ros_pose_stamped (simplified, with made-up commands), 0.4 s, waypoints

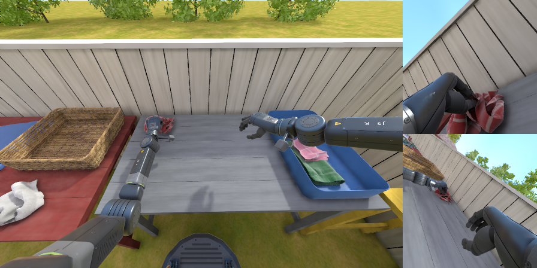R 500 -191 982, 33 27 -90, 69 58 43, 27, tips 15 26 124, 21 68 125, 4 67 125, -12 68 121, -28 70 110. L 728 250 842, 77 3 -63, -62 -13 -77, 0, tips 15 -38 125, 22 -51 126, 5 -49 126, -12 -47 122, -28 -49 109. Base. Head 0 43. Camera 96 -1 1383, 70 0 -71, 0 -100 0
right_pose: {position: {x: 0.5003, y: -0.1906, z: 0.9821}, orientation: {x: 0.412, y: 0.885, z: 0.197, w: 0.093}}
right_gripper: {position: 0.0265}
right_thumb: {thumb_x: 0.0151, thumb_y: 0.0261, thumb_z: 0.1242}
right_index: {index_x: 0.0213, index_y: 0.0678, index_z: 0.1250}
right_middle: {middle_x: 0.0039, middle_y: 0.0674, middle_z: 0.1253}
right_ring: {ring_x: -0.0123, ring_y: 0.0679, ring_z: 0.1215}
right_little: {little_x: -0.0278, little_y: 0.0698, little_z: 0.1095}
left_pose: {position: {x: 0.7283, y: 0.2496, z: 0.8416}, orientation: {x: -0.683, y: 0.591, z: -0.315, w: 0.291}}
left_gripper: {position: 0.0000}
left_thumb: {thumb_x: 0.0154, thumb_y: -0.0381, thumb_z: 0.1254}
left_index: {index_x: 0.0216, index_y: -0.0513, index_z: 0.1259}
left_middle: {middle_x: 0.0053, middle_y: -0.0488, middle_z: 0.1258}
left_ring: {ring_x: -0.0124, ring_y: -0.0466, ring_z: 0.1218}
left_little: {little_x: -0.0278, little_y: -0.0487, little_z: 0.1093}
base: {forward: 0.0000, left: 0.0000, turn_left: 0.000}
head: {pan: 0.000, tilt: 0.750}

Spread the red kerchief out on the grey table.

right_pose: {position: {x: 0.5003, y: -0.1907, z: 0.9821}, orientation: {x: 0.412, y: 0.885, z: 0.197, w: 0.093}}
right_gripper: {position: 0.0263}
right_thumb: {thumb_x: 0.0151, thumb_y: 0.0257, thumb_z: 0.1243}
right_index: {index_x: 0.0213, index_y: 0.0683, index_z: 0.1249}
right_ring: {ring_x: -0.0121, ring_y: 0.0674, ring_z: 0.1214}
right_little: {little_x: -0.0278, little_y: 0.0694, little_z: 0.1094}
left_pose: {position: {x: 0.7277, y: 0.2497, z: 0.8479}, orientation: {x: -0.684, y: 0.592, z: -0.313, w: 0.290}}
left_gripper: {position: 0.0004}
left_thumb: {thumb_x: 0.0203, thumb_y: -0.0762, thumb_z: 0.1056}
left_index: {index_x: 0.0186, index_y: -0.0292, index_z: 0.1149}
left_middle: {middle_x: 0.0048, middle_y: -0.0376, middle_z: 0.1197}
left_ring: {ring_x: -0.0124, ring_y: -0.0474, ring_z: 0.1218}
left_little: {little_x: -0.0277, little_y: -0.0487, little_z: 0.1093}
base: {forward: 0.0000, left: -0.0001, turn_left: 0.000}
